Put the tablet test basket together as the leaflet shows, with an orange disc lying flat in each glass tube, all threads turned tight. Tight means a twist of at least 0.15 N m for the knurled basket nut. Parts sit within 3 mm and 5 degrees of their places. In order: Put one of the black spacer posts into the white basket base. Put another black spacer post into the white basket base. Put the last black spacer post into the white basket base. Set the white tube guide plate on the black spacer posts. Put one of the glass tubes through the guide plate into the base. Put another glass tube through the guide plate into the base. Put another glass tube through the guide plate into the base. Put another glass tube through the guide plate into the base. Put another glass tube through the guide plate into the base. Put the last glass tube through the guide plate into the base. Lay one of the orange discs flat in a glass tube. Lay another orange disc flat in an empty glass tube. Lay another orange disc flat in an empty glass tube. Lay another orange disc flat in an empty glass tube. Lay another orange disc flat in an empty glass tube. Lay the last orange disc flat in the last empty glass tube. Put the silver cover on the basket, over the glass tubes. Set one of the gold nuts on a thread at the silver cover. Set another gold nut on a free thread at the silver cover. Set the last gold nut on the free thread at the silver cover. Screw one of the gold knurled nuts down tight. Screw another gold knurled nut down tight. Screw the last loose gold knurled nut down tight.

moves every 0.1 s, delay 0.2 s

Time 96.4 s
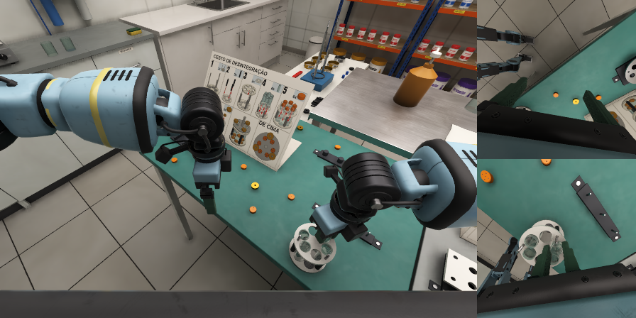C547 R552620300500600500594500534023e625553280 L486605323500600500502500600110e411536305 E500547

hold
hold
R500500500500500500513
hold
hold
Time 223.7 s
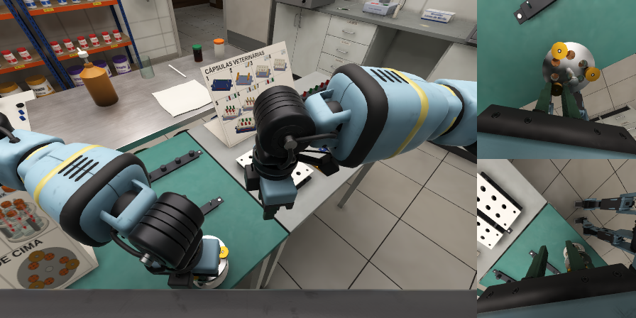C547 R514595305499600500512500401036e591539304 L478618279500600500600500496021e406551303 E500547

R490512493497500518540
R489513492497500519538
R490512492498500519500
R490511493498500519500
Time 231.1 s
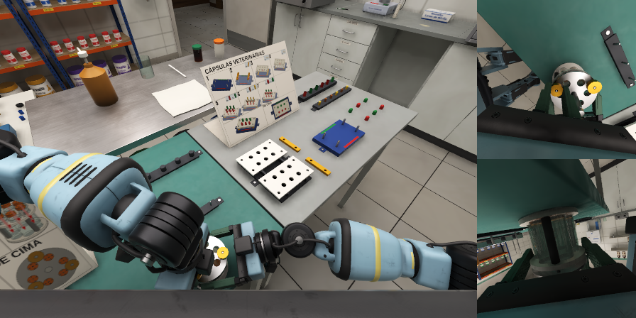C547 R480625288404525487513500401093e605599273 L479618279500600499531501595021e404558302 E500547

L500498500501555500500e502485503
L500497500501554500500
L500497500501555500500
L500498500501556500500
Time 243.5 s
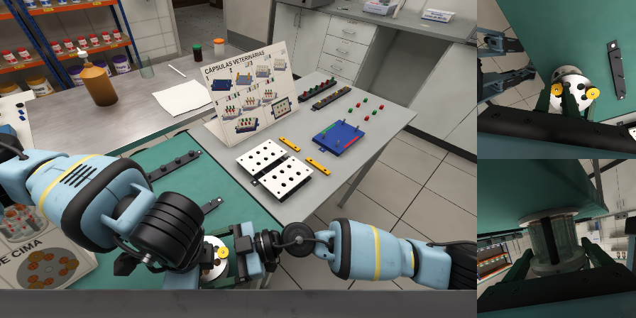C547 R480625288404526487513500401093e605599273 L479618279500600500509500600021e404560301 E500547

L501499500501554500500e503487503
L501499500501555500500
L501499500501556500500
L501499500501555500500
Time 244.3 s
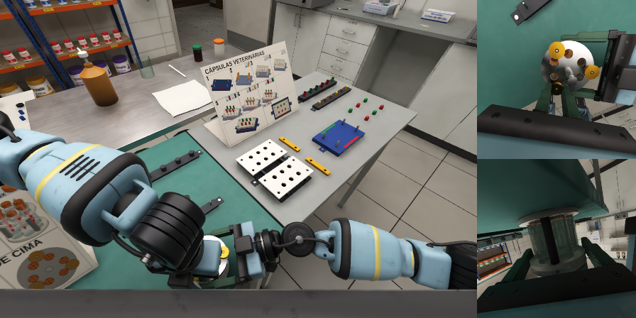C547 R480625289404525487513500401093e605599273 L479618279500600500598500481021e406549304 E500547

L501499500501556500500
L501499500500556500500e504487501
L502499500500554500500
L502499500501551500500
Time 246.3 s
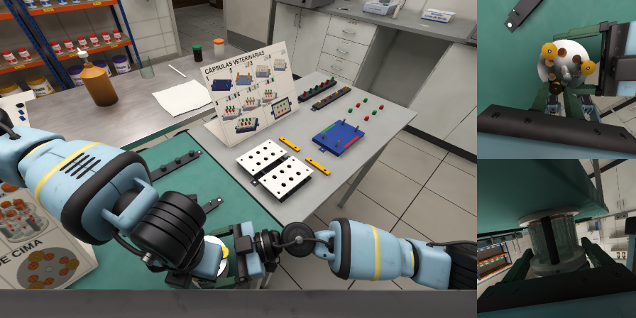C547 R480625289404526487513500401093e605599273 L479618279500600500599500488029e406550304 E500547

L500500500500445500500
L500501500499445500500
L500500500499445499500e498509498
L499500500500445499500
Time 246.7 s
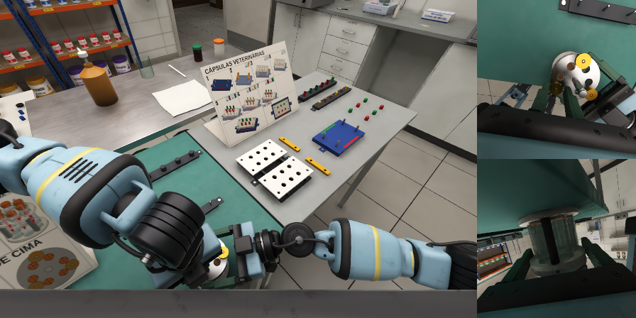C547 R480625289404526487513500401093e605599273 L479618279500600500576500565029e405555303 E500547

L500500500500446500500
L500500500500445500500
L500500500500445500500
L500500500500445500500e499510496
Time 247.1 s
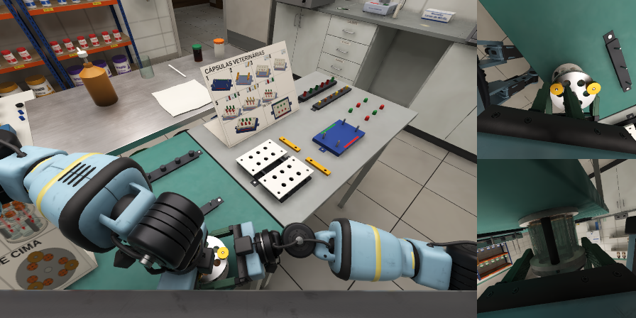C547 R480625288404526487513500401093e605599273 L479617279500600500503500600029e404559301 E500547

L500500501500445500500
L500501500500445499500
L500501500499445499500e499513497
L500500500499445500500
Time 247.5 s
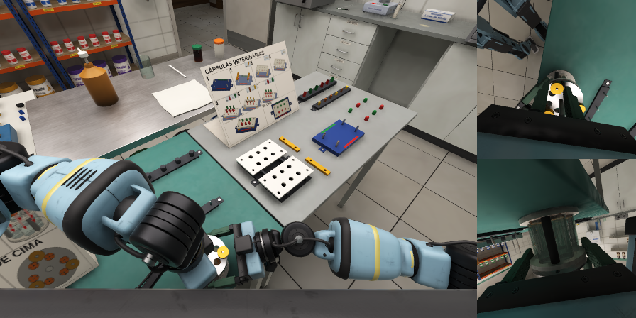C547 R480625289404526487513500401093e605599273 L479618280500600500428500569029e404565300 E500547

L500500500500446500500
L500500500500449500500
L500500500500468500500
hold
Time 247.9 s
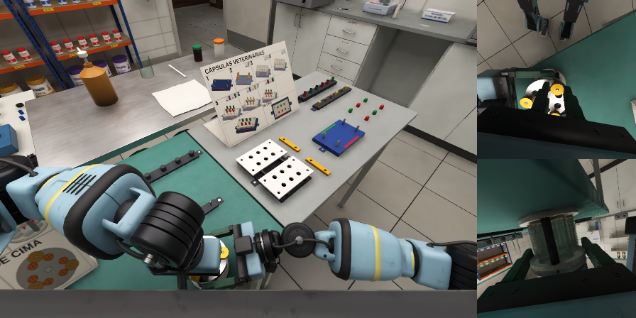C547 R480625288404526487513500401093e605599273 L479618279500600500400500492029e404571298 E500547

L500500500
L500500500500500500500
hold
L500500500500500500471
L500501500
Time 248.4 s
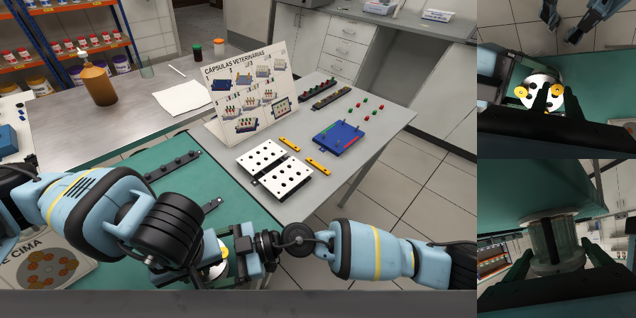C547 R480625288404526487513500401093e605599273 L479618279500600500406500465029e404573297 E500547

L501502500500502499500
L501502500500513500500e499494501
L501502500500526500500
L501502500500540500500
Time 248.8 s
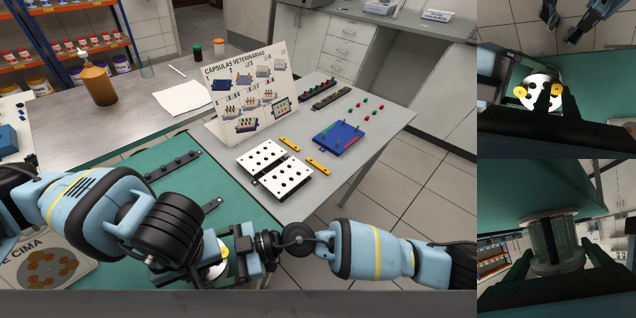C547 R480625288404526487513500401093e605599273 L479618279500600500406500466021e404573298 E500547

L501502500500550500500
L500502500500554500500
L500502500500556500500e500486506
L500502500501556500500
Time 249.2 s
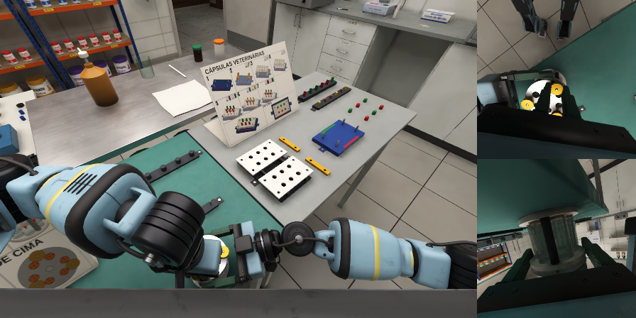C547 R480625289404525487513500401093e605599273 L479618280500600500402500520021e404569299 E500547

L500502500501556500500
L500502500501556501500
L500502500501555501500
L500501500500555500500e502486503
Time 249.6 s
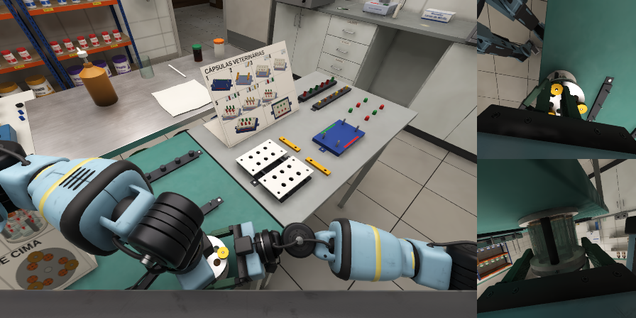C547 R480625288404526487513500401093e605599273 L479618279500600500449500586021e404563301 E500547

L500501500500555500500
L500501500501556500500
L500501500501556500500
L500501500501555500500e503487502
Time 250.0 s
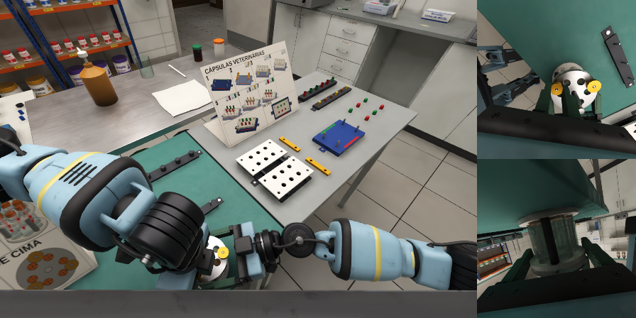C547 R480625288404526487513500401093e605599273 L479618279500600500530500595021e405557302 E500547

L501501500501555500500
L501501500501555500500
L501501501501554500500
L501501501501554500500e504488502
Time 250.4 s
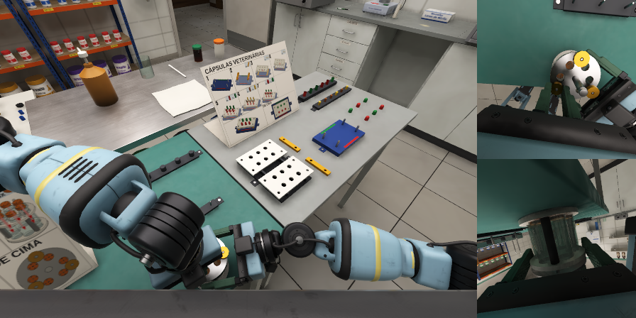C547 R480625288404526487513500401093e605599273 L479618279500600500591500541021e405552303 E500547

L501501500501555500500
L501501500501555500500
L501501500501555500500
L501501500501555500500
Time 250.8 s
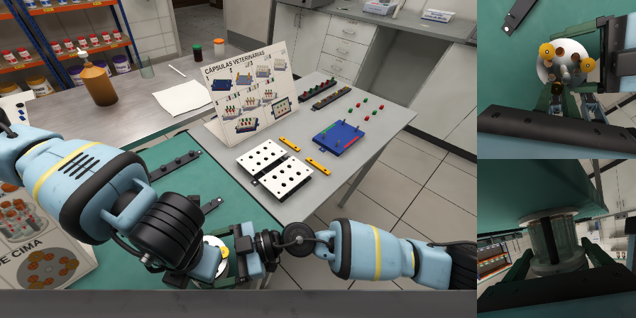C547 R480625288404526487513500401093e605599273 L479618279500600500592500460021e406547304 E500547

L502501500501555500500e506487502
L502501500501555500500
L502501500501551500500
L502501500500532500500
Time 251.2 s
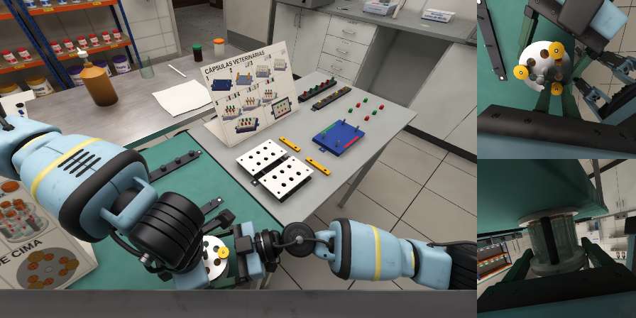C547 R480625288404525487513500401093e605599273 L479618279500600500532500405021e408543304 E500547

hold
hold
hold
L501501500500488499510
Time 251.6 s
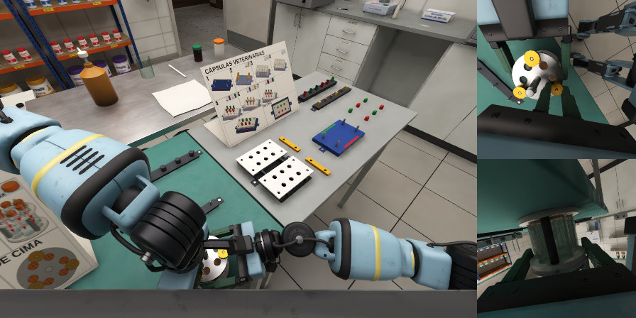C547 R480625288404525487514500401093e605599273 L479618279499600500483500401021e409540305 E500547

L501501500500474499508
L501501500500460500500
L501500500500450500500e499508500
L500500500500446500500
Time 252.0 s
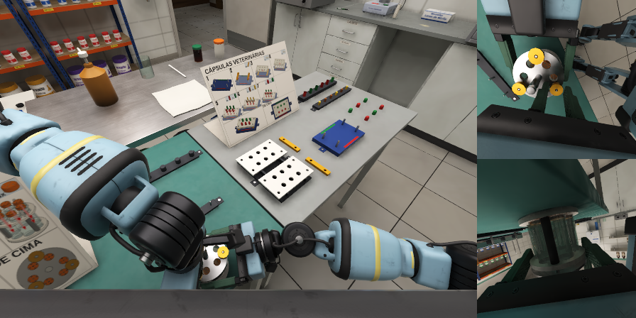C547 R480625288404525487513500401093e605599273 L479618279500600500502500400030e408542304 E500547

L500500500500445500500
L499500500499445500500
L500500500499445499500e496509498
L500501500500445499500
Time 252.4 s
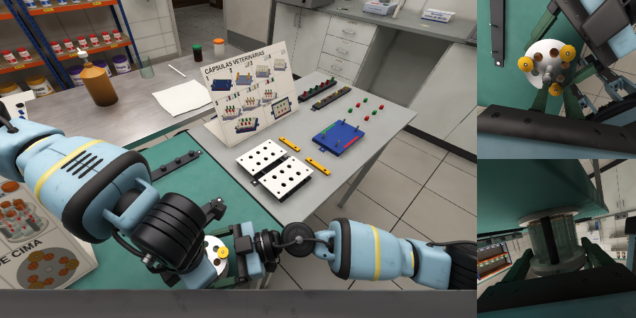C547 R480625289404526487513500401093e605599273 L479618279500600500573501431029e408546304 E500547

L500500500500445500500
L500500500499445500500
L500500500500445500500e498510498
L499500500500446500500
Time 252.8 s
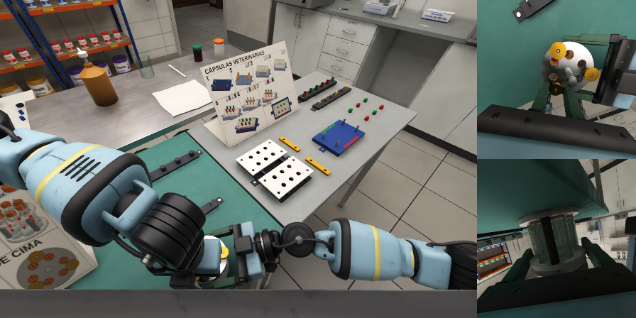C547 R480625288404525487513500401093e605599273 L479618279500600500600500508029e406551303 E500547

L500500500500445499500
L500501500500445499500e498511498
L500500500500446500500
L500500500499445500500
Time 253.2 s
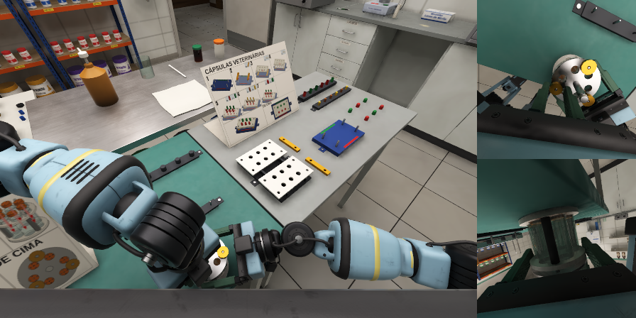C547 R480625289404526487513500401093e605599273 L479618279500600500561500579029e405556302 E500547

L500500500499445500500
L499501500500446500500e499510497
L500500500500445500500
L500500500500445499500
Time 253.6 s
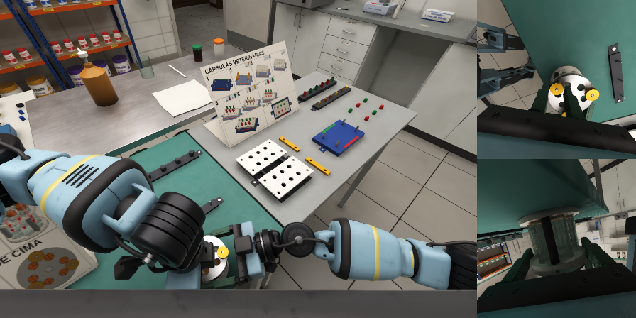C547 R480625289404526487513500401093e605599273 L479618279500600500482500598029e404561301 E500547

L500501501500445499500
L500500500500445500500e500511498
L500500500499445500500
L500500500499446500500
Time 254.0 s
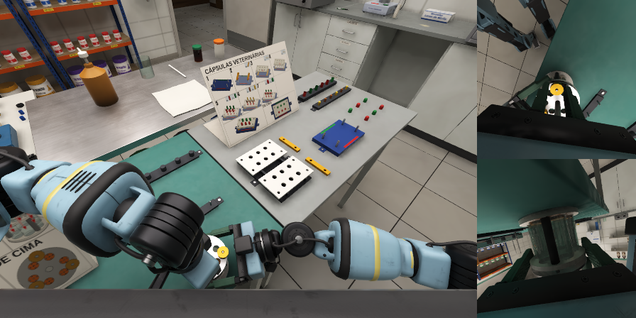C547 R480625289404526487513500401093e605599273 L479618279501600500415500553029e404567299 E500547

L500500500500450500500
L500500500500469500500
L500500500500489500500
hold
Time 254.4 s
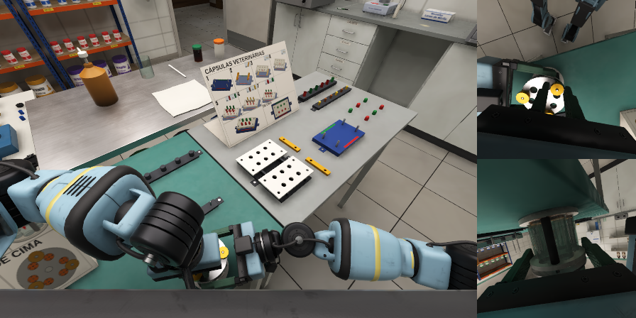C547 R480625288404526487513500401093e605599273 L479618279500600500403500475029e404572298 E500547

hold
L500501500500500500471
hold
L501500500
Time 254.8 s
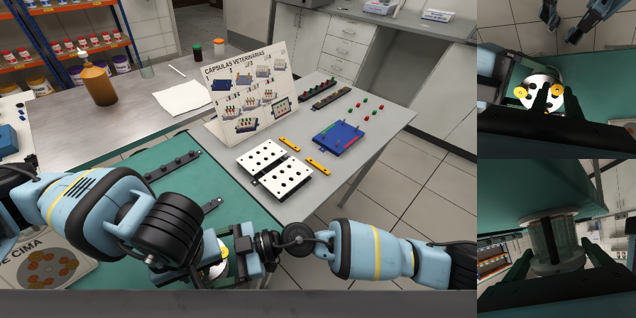C547 R480625289404526487513500401093e605599273 L479618279500600500406500465029e404573297 E500547

hold
L501500500500503500500
L501500500500513500500e500494503
L501500500500525500500
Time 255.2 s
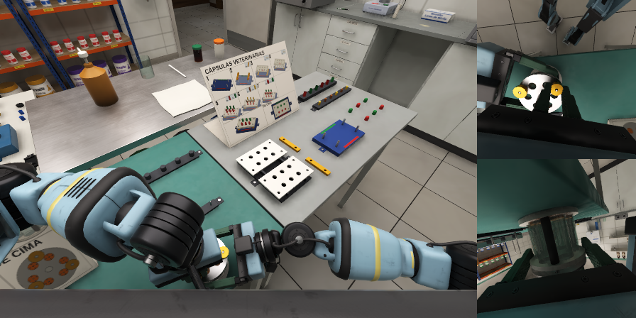C547 R480625288404526487513500401093e605599273 L479618279500600500406500465021e404573297 E500547

L501500500500539500500
L501500500500549500500
L500500500501554500500e500485505
L500500500501556500500
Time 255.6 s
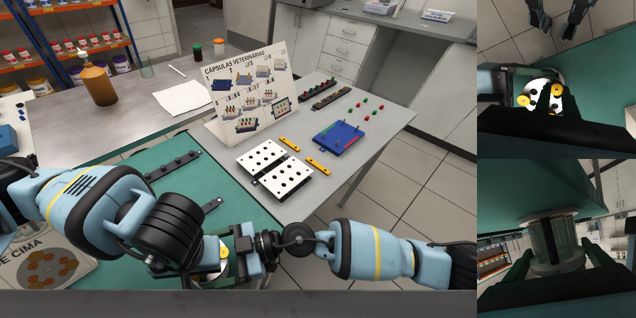C547 R480625288404525487513500401093e605599273 L479618279500600500400500501021e404570298 E500547

L500500500500556500500
L500500500500555500500
L500500500501554500500e502486504
L501500500501554500500
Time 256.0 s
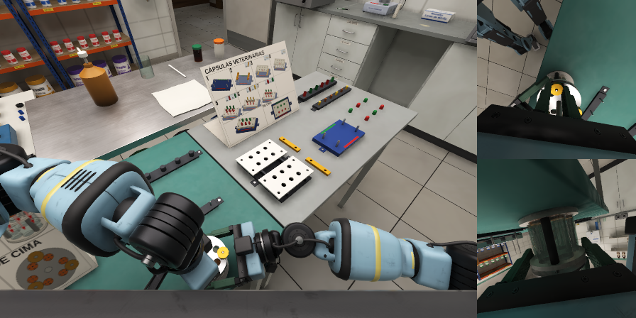C547 R480625288404525487513500401093e605599273 L479618279500600500433500574021e404564300 E500547

L500500500501555501500
L500500500501555500500
L500500500501555500500e502486502
L501500500501555500500
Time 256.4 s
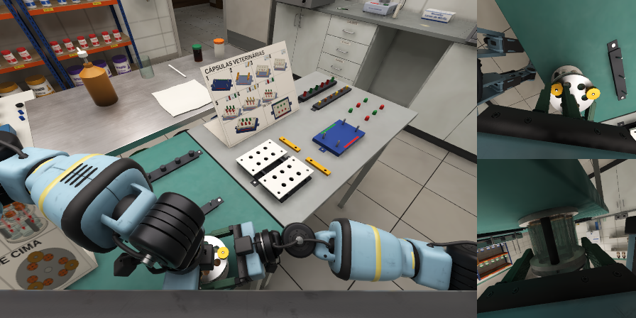C547 R480625288404526487513500401093e605599273 L479618279500600500510500600021e405559302 E500547

L501500500501556500500
L501499500501555500500
L501499500501554500500
L501499500501555500500e503487502
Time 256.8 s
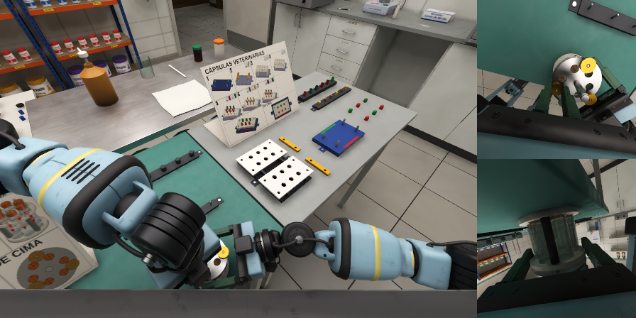C547 R480625289404526487513500401093e605599273 L479618279500600500581500559021e405554303 E500547

L501499500501555500500
L501499500500555500500
L501499500500555500500
L501499500501554500500e504487502
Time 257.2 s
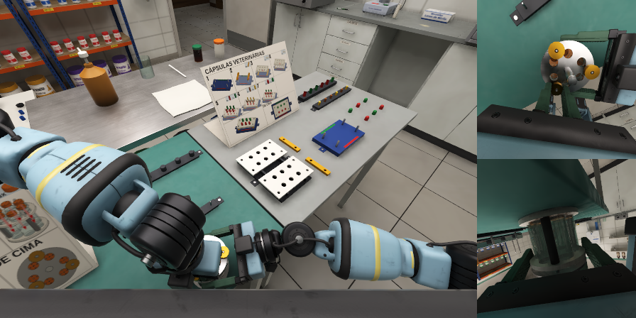C547 R480625289404526487513500401093e605599273 L479618279500600500598500480021e407549304 E500547

L501499500501555500500
L501499500501555500500
L501499500501556500500
L502499500501551500500e505489502
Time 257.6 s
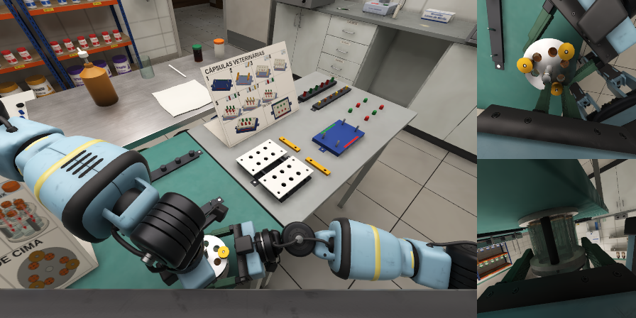C547 R480625289404525487513500401093e605599273 L479619279500600500552500414021e408544304 E500547

L502499500500532500500
L502499500500512499500
hold
L501499499
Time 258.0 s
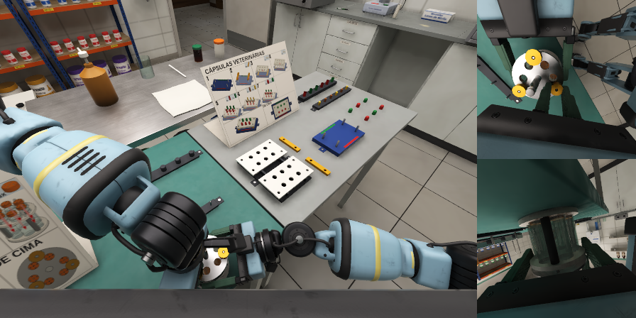C547 R480625289404525487513500401093e605599272 L479618279499600500486500401021e409540305 E500547

L501499499500500499510
L502499499500500500508
hold
hold
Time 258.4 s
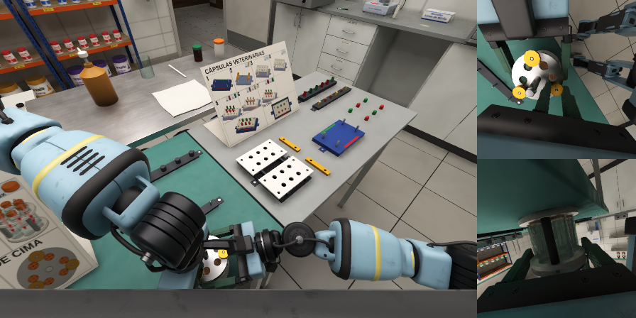C547 R480625289404526487513500401093e605599273 L479618279500600500483500401028e409540305 E500547

L499500500500498499500
L499500500500488499500
L500500500500476500500
L500500500500462500500
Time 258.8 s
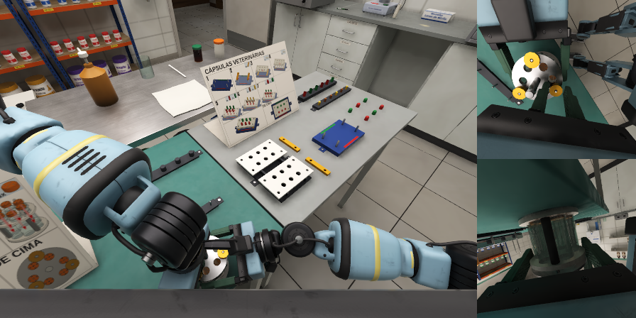C547 R480625289404525487513500401093e605599273 L479618279500600500484500401029e409540305 E500547

L500500500500451500500e498507500
L499500500499446500500
L500500500499449500500
L500501500500469500500
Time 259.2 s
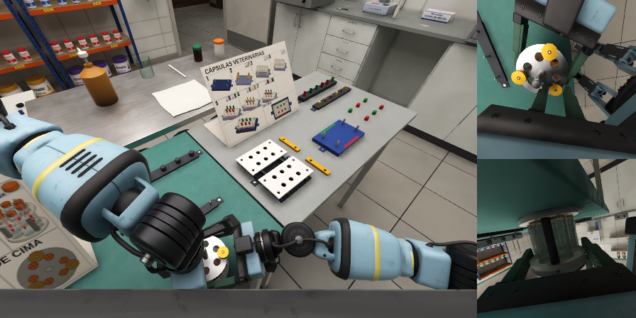C547 R480625289404526487513500401093e605599273 L479618279500600500538500408029e408543304 E500547

L500500500500490500500
L500500500
L500500501500500500500
L500500500500500500471
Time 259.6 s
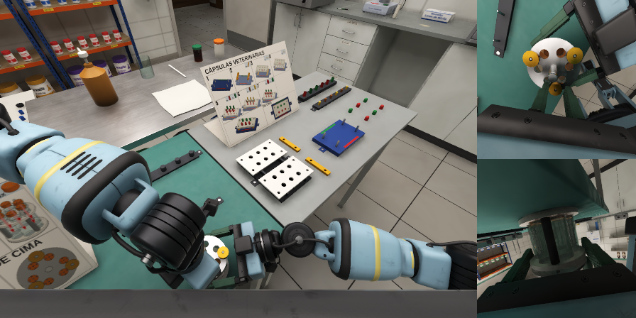C547 R480625289404526487513500401093e605599273 L479618279500600500577500436029e407546304 E500547

L499500500
L499500500500502500500
L499500500500509500500
L500500500500519500500
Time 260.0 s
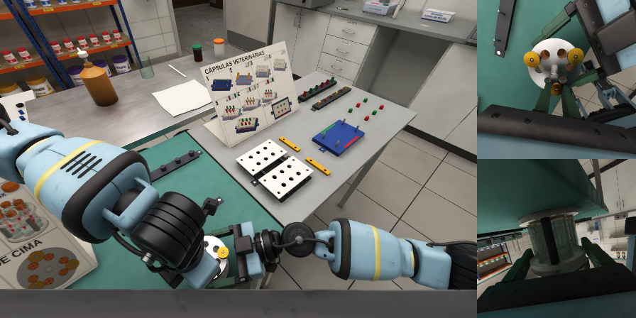C547 R480625288404526487513500401093e605599273 L479618279500600500577500436021e407546304 E500547

L500500499500531500500e502492501
L500500499500537500500
L500500499500526500500
hold
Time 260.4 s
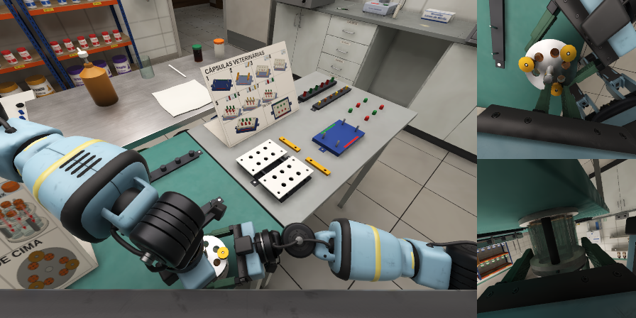C547 R480625289404525488513500401093e605599273 L479618279500600500557500418021e407544304 E500547

hold
hold
L500500500500502500510
L500500500500501500508
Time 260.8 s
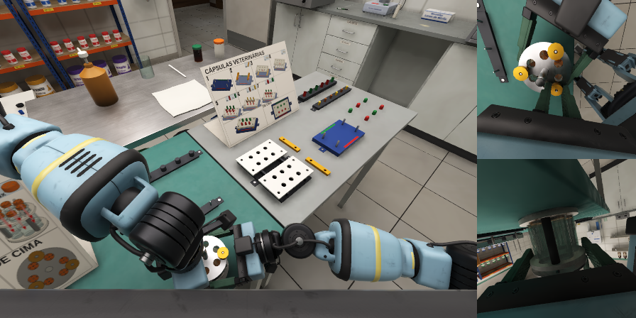C547 R480625289404525488512500401093e605599273 L478618279500600500538500407021e408543304 E500547

hold
L501500500
L501497500
L500491500
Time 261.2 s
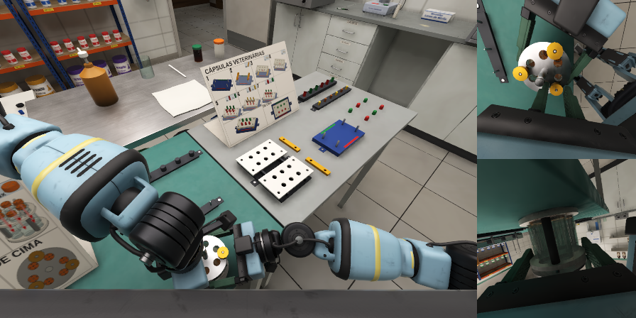C547 R480625289404526487513500401093e605599273 L478618279500600500537500407029e408543304 E500547

L495486502
L488483506
L481486513
L476491523
